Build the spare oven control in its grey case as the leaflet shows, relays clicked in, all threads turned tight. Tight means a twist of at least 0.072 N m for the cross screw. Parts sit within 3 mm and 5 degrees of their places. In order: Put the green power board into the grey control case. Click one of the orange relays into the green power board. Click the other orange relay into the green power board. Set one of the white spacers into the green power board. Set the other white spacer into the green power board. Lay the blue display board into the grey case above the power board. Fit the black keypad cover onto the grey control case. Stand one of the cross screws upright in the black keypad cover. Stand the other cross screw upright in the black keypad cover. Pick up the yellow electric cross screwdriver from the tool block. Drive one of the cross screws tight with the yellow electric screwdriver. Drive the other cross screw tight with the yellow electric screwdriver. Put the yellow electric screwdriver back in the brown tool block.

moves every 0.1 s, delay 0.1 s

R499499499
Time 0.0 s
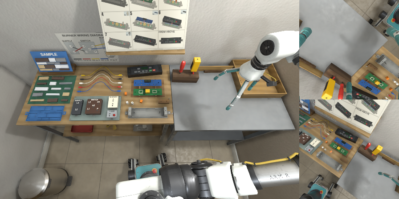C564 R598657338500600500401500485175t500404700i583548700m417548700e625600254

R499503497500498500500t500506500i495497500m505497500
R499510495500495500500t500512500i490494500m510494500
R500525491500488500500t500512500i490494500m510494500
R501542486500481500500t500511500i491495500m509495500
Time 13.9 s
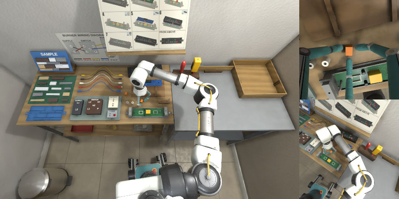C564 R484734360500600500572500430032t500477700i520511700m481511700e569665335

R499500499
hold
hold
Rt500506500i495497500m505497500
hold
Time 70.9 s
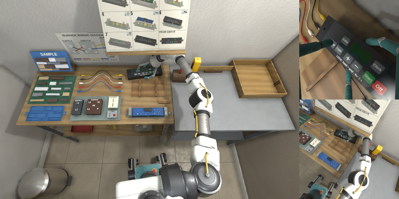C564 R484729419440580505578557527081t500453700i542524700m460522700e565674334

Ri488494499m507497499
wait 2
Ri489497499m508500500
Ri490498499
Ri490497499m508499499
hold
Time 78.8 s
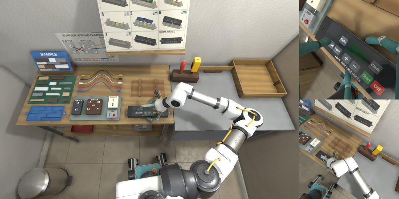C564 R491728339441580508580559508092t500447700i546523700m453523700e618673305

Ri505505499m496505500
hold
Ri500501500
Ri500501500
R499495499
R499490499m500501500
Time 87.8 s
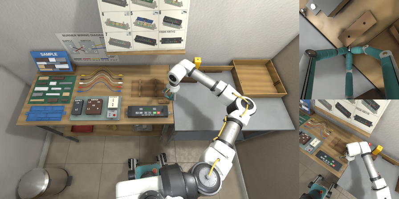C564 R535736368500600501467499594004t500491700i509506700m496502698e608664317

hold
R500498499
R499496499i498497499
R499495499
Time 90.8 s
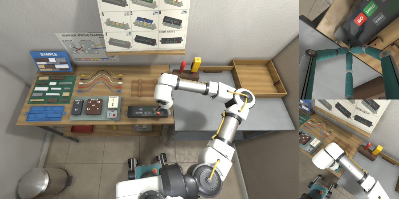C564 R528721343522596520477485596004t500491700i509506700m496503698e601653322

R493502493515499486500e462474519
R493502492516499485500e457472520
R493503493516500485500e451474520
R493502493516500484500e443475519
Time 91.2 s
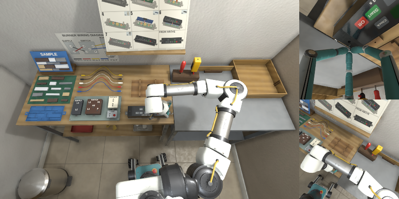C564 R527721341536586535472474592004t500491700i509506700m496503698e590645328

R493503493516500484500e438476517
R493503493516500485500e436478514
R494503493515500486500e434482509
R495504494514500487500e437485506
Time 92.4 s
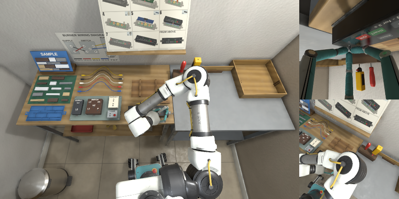C564 R526724340557559558462457582004t500491700i509506700m496503698e547630335

hold
hold
R498499498e498497499
Re494491497
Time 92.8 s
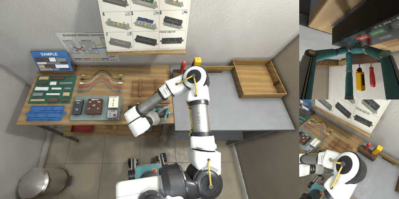C564 R526724340557559557462457582004t500491700i509506700m496503698e547630335

R497499498
R497499498e491487496
R497499498e490490496
R497500497e489489496
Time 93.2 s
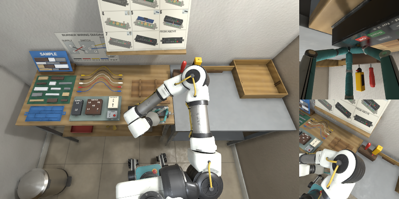C564 R526723339557559557462457582002t500492699i508504699m496503698e545626333

Ri499500500e490491496
R498501498t500502500m500500501e492489496
Rt500505500i496499500m502499501
Rt500505500i496498500m503498501
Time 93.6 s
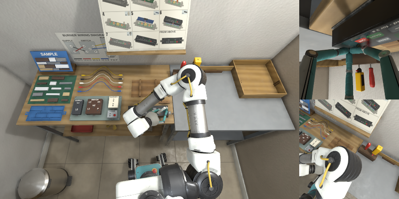C564 R525724339557559557462457582001t500493700i507504699m495503699e541623333

Rt500504500i496498500
Rt500503499i497498499m503497499
Rt500504499m504497498
hold
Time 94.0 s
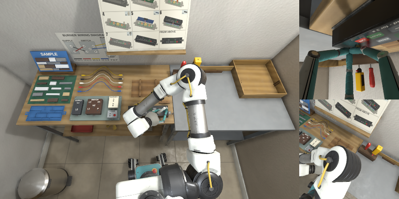C564 R525724339557559557462457582000t500494700i506504700m495503701e540622332

hold
R499498498
R498496498t500499499i500500499m500499499
R497492497t500493499i504503499m494502499
R497489497t500491499i507504500m491504499
R498490497
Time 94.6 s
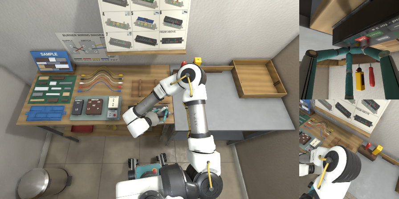C564 R525723339557559557462457582006t500490700i508505699m493504699e540622332

hold
R499497499t500499500
hold
hold
R499492499499500501500t500498500i502501500m499501500
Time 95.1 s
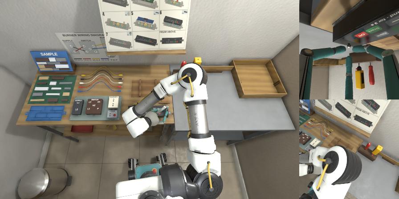C564 R525721338557559557462457582018t500485699i513508700m487507699e541620332

R500486499497500503500
R501486501493500507500
R502490502488500512500
R503494503485500515500
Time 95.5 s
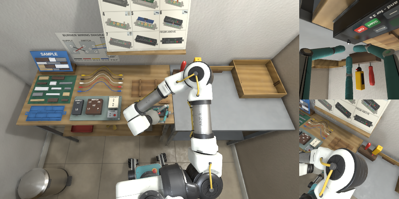C564 R525718338554564554464459584021t500483699i515509700m486508699e546617331

R504496503484500517500
R504497503483500517500
R504498504483500517500
R504498504483500517500
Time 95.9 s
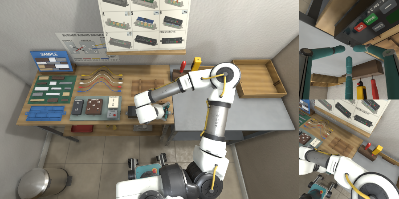C564 R525718339540582540471470591021t500483699i515509700m486508699e568615328

R504498505483500517500
R504498504483500517500
R504499504483500517500
R504500504484500517500
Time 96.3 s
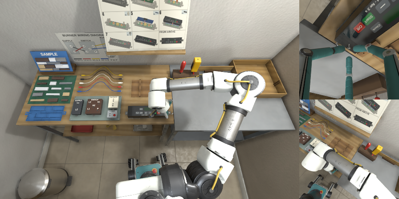C564 R525719339521596520476485596021t500483699i515509700m486508699e594623320

R504500505484500517500
R504500504486500515500
R503500503489500512500
R501499501493500507500
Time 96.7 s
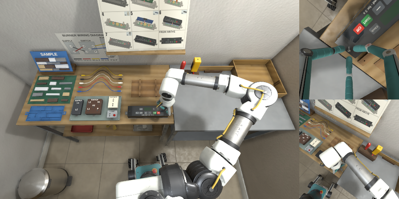C564 R525720340505600504478497597021t500483699i515509700m486508699e604629315

hold
R499499499499500501500
R499499499e503498497
hold
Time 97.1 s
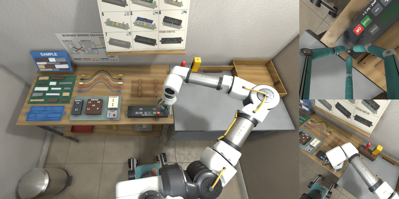C564 R525720340500600500478500597021t500483699i515509700m486508699e608632313

hold
hold
hold
R501502501
R503506502
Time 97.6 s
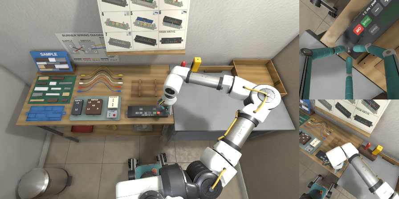C564 R525720340500600500478500597021t500483699i515509700m486508699e608631313

R505509504
R505510504
R503509503
R501508501
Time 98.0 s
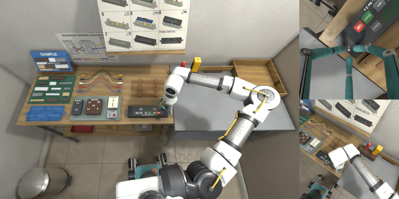C564 R527723341500600500478500597021t500483699i515509700m486508699e609632313

hold
hold
hold
hold
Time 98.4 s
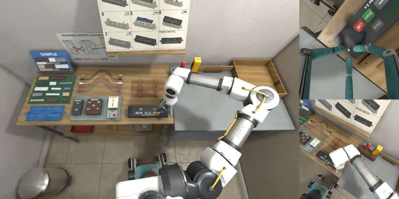C564 R527724342500600500478500597021t500483699i515508700m486508699e609633313

Rt500503500i497499500m502499500
Rt500505500i496498500m504498500
Rt500505500i496497500m504498500
Rt500505500i496497500m504498500
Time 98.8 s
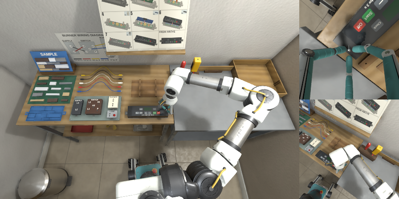C564 R527724342500600500478500597014t500487699i512507699m488507699e609633313

Rt500505500i496498500m504498500
Rt500501500i501500500m504498500
Rt500499500i501500500m504497500
Rm504497500
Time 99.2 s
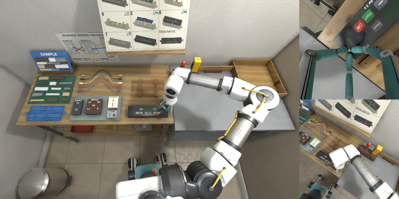C564 R527724342500600500478500597008t500490700i511507700m493504699e609633313

Rm504497500
Rt500503499i498498499m501500499
Rm500500499
Ri497498499m500500499
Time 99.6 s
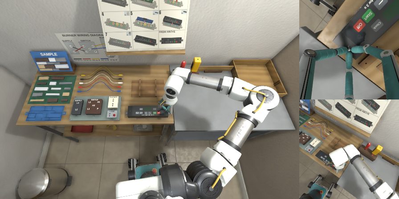C564 R527724342500600500478500597005t500490699i511506699m496502699e609633313

hold
hold
R498499498503500496500
R497498497507500493500
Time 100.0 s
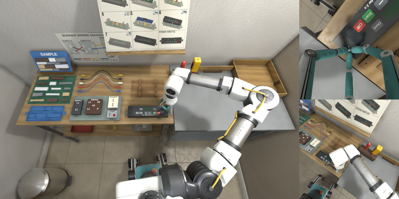C564 R527724342500600500478500597005t500490699i510506699m496502699e609633313

R495498495509500490500
R495498495511500489500
R495498495511500488500
R494498496511500488500
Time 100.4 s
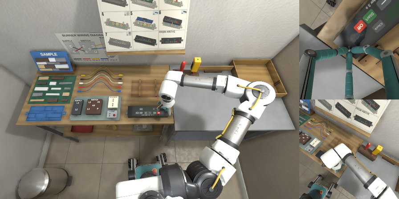C564 R527724341511599510477493597004t500491699i510506699m496502699e603630316

R494498495511500488500
R494498495511500488500
R495499495511500488500e463484514
R495499495511500488500
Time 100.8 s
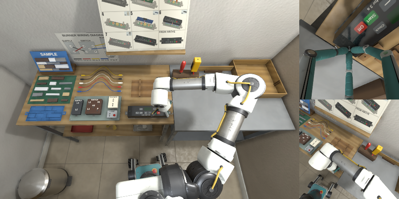C564 R526724341524594522476484596004t500491699i510506699m496502699e593624321

R495500495511500488500
R495500495511500488500
R495501495511500488500
R495501495512500488500
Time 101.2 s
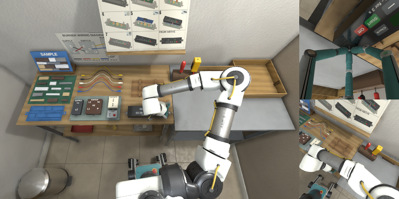C564 R526724340537587534473475593004t500491699i509506699m496502699e579620326

R495502494512500488500
R495502495511500488500
R496502495509500489500
R496502497508500491500
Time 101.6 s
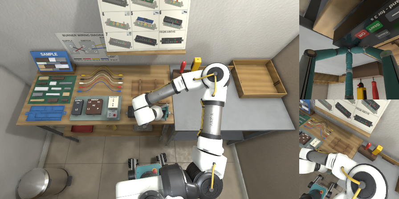C564 R526724340548576545469467589004t500490699i509506699m496502698e563619330

R497502498i499498500
Ri500498500
R499500499
hold
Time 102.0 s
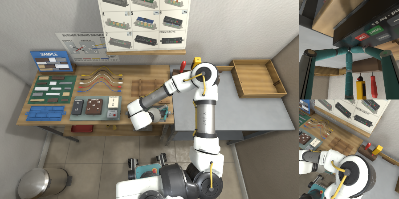C564 R526724340552570549467464587004t500490699i509506699m496502698e553620332

hold
Rt500501500i500499500
Rt500499500i500499500
Ri501501500m499501500
Rt500498500i502501500m498501500
Rt500497500i503501500m497502500
Rt500496500i503502500m497502500
Rt500495500i505502500m497502500
Rt500494501i505502501m498501500
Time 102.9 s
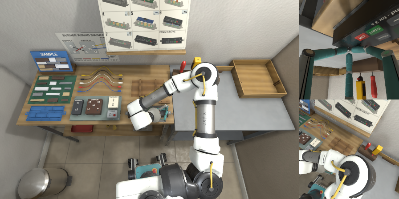C564 R525724340552570549467464587010t500488698i511507699m493504698e553620332

Ri505502501
Rt500494502
Ri505501501
R499498498t500494502
R499495497
R498491497t500494502
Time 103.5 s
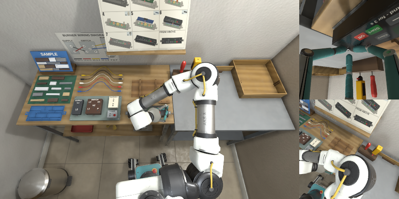C564 R525724340552570549467464587015t500485699i515509699m491505699e553620332

R498491497t500496501
Rt500502499i498499500m497502500
Rt500504499i496499500m496502501
R499498499
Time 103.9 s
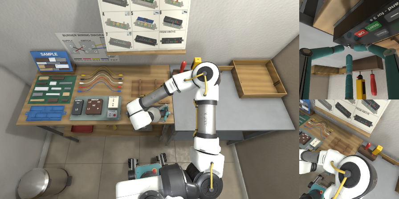C564 R525721339552570549467464587019t500483700i515508700m489507699e554619331

Rt500502500
hold
R499498499i499499500
R500492499501501500500t500501500
R500487499502503502500
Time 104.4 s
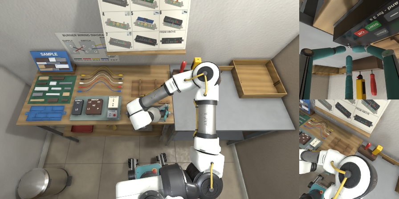C564 R525721339552570549467464587017t500485700i513508700m488507699e554619331

R503487498505509508500
R505492498507516515500
R508497498509522520500
R509500499510525522500
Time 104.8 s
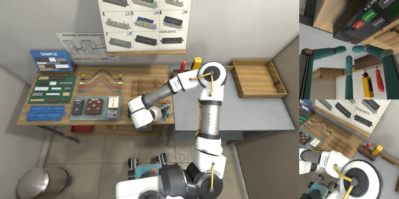C564 R526718339550573547481457588016t500486700i512507700m488507699e559617330

R509500499510527522500
R508500498510528522500e538504492
R508500498510529521500e538506492
R508500499509529521500e538507490
